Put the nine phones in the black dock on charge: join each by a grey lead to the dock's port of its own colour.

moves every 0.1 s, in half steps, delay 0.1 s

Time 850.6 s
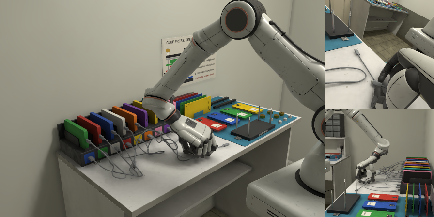C519 R536643511513597521593495464007t524544655i526583656m510563593r486560581l469558574e557513461

Rt501502499m499500509r500499504l501499505
Ri500498500m499501507r500500503
Rm500500503l500500502
Rt500502500m500500503r500500503l500500502
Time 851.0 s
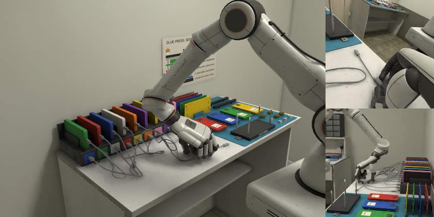C519 R536643511514597522593495463007t525546654i525586657m509562603r486558589l469556580e556513461

Rt500502500r500500503l500500502
R502498498500506500500t499500500r500499504l501499503
R500498498500520500500t500502499i501497499m500501499r500499501l501500501
R500500500500530500500t500503499i501495498m500500495r500500496l501501496
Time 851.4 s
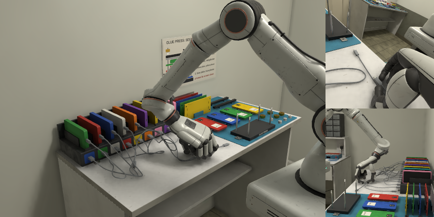C519 R536643511515597522592495460005t524547654i525586657m509561605r486558593l470555584e556514461

R500500500500530500500t500501500i500499500m500501501r500500501l500500501
R502500500500530502500t500501500i500499500m500500502r500500502
R502498500500530502500t500500501i499502501l500500503
R502500500500522500500m500500501l501500501
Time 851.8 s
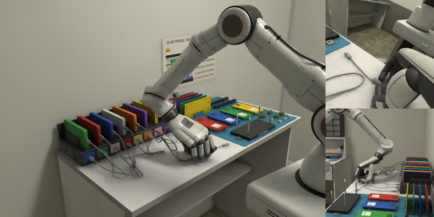C519 R536643511519597518580495440002t524549654i526584656m509562605r486557593l469555584e556517466

R502500500500510500500
hold
hold
Rt500499500
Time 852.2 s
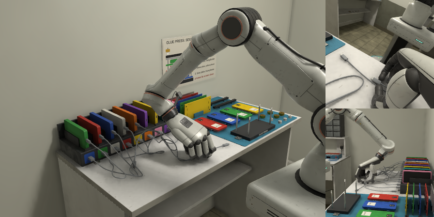C519 R536643511521596516575495434003t524549654i525585657m509561605r486557593l470555585e556519468

hold
R502498500500506500500t500505500i501495500
R504498502500518500500t500505500
R506500504500520500500i501495500
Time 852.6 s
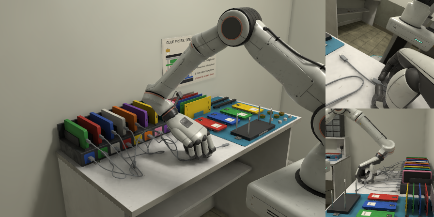C519 R536643511521596516573495431000t524551654i526583657m509561605r486557593l470555585e556519468

Rt500499500i500499500
R504502500t500502499i500497498m500500499r500500499l500500499
Rt501503498i501496497m500500496r500500496l500500497
Rm500499495l500500496
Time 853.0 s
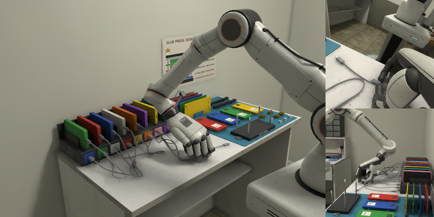C519 R536643511522596514568495427000t524552654i526581657m509561605r486557593l470555584e557520470

Rm500500495r500500496l501501496
Rm500500496r500500496l501501497
Ri500497499m500501497r500501496l500501497
Rm500501497
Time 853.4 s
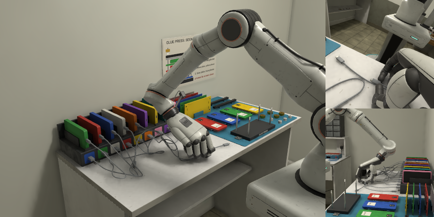C519 R536643511522596514568495427000t524552654i527580656m509561598r486557587l470556579e557520470

Rm500501499r499501499
Rt501500500i499500500m500500503r499500503l500500502
Rt500497501i499504501m500499508r500499507
Rt500496501i499505501l500500502
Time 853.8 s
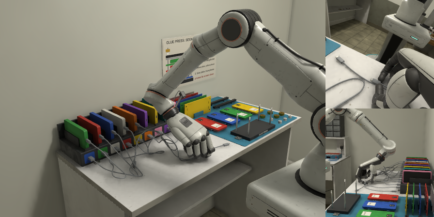C519 R536643511522596514568495427000t524552654i526581656m509562599r486558588l469557579e557520470

Rt500495501r500499504l500500502
Rm500501502r500500502l500500502
Rt500496501l500500502
Rl501500502
Rt499497502
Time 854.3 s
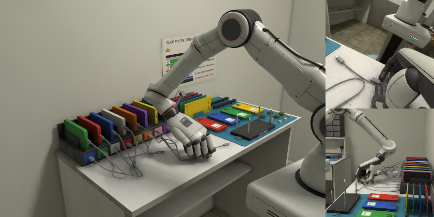C519 R537643511522596514568495427005t525548654i525586657m509562605r486557594l469557582e557520470

R502498500t499497502l501499502
R502494500498500506500
R504490502491500511500
R506484502487500515500
R506484502485500515500t500501499
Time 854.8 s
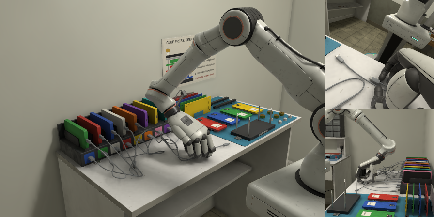C519 R536642512518598511568496427007t524546655i525586657m509562605r486557594l470556584e558519470

R506486500489500511500t500502499
R504494500
hold
hold
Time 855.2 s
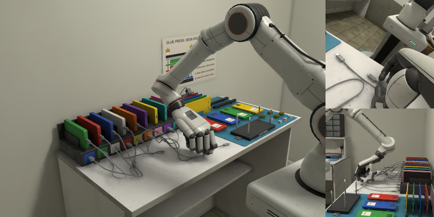C519 R537640512510599504568496427006t524547655i525586657m509562605r486557594l470556584e562516471

hold
hold
hold
hold
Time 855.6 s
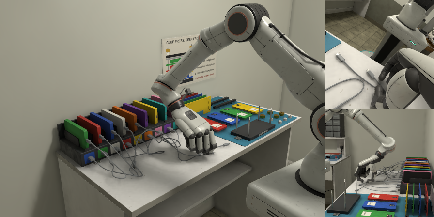C519 R537640512511599504568496427006t524547655i525586657m509562605r486557594l470556584e562516471

hold
hold
R504498498500502500500i500500499
R512498501500514500500t500498500i500502499
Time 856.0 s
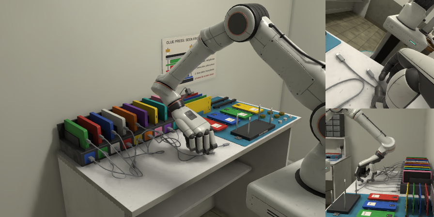C519 R537640512511599504568496427006t524547655i525586657m509562605r486557594l470556584e562516471

R522498502500524500500
R528498504500530502500
R528498504500530500500
R528498502498530500500
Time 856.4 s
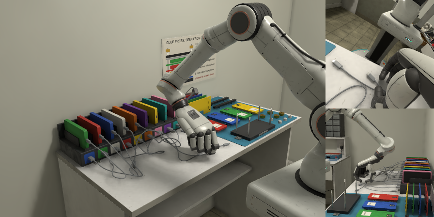C519 R540640512511599502556496417008t524546655i525588656m509562605r486557594l470556584e565516474

R526500502498528500500
R518502501500518500500
R508506501
hold
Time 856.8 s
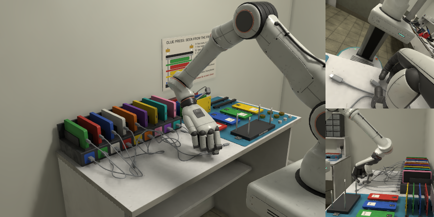C519 R545640513512599500540495408008t524545655i525588656m509562605r486557594l470556584e569515477

hold
hold
hold
R500502498500502502500
R502508498
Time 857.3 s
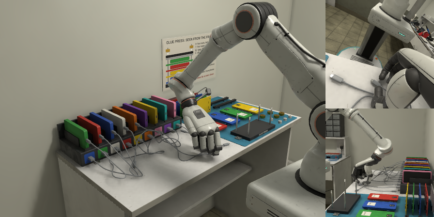C519 R545641513512599500540495408008t524545655i525588656m509562605r486557594l470556584e569516477

R504510498
R502508498
hold
hold
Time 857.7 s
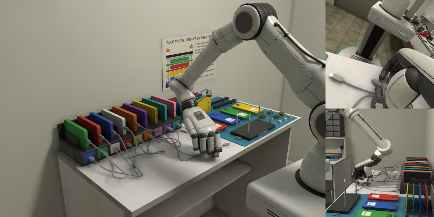C519 R545643513511599500539495408008t524546654i525588656m509562605r486557594l470556584e569516477

R502502498498500500500t500503500i500498500
Rt500505500i500496500
R502504498498500498500i500496500
Ri501495500
Rt500502500i501495500
